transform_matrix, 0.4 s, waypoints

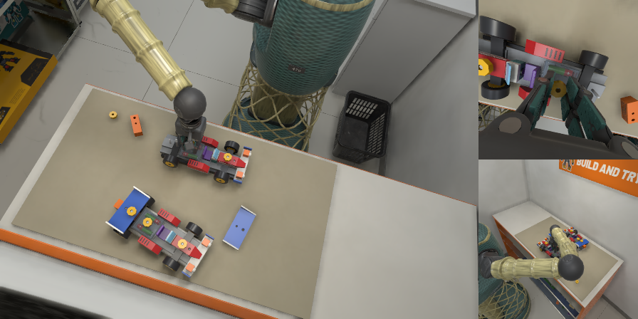R 563 -271 105, 1 0 -100, -3 -100 0, 23. Base. Camera 1020 -96 1083, -42 -1 -91, -26 96 11
matrix: 0.999 -0.032 0.010 0.563 -0.032 -0.999 -0.001 -0.271 0.010 0.001 -1.000 0.105; gripper: 0.023
base: 0.000 0.000 0.000

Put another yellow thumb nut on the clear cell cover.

matrix: 0.999 -0.032 0.010 0.562 -0.032 -1.000 0.000 -0.271 0.010 0.000 -1.000 0.097; gripper: 0.000
